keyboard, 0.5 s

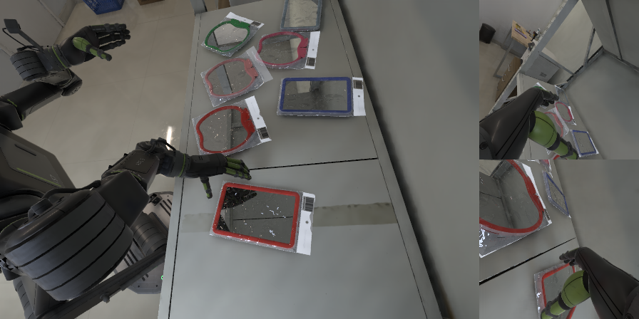R -155 602 239, 27 90 -35, 87 -8 48, 96, tips 15 -12 123, 21 106 124, 4 106 125, -13 107 122, -28 104 102. L -414 358 575, 97 20 -13, -13 -3 -99, 96, tips 15 12 123, 21 -106 124, 4 -106 125, -13 -107 122, -28 -104 102. Camera 648, -17 88 45, 98 19 0

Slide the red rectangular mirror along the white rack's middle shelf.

R> a1 f3 w1 k6 q2 l1
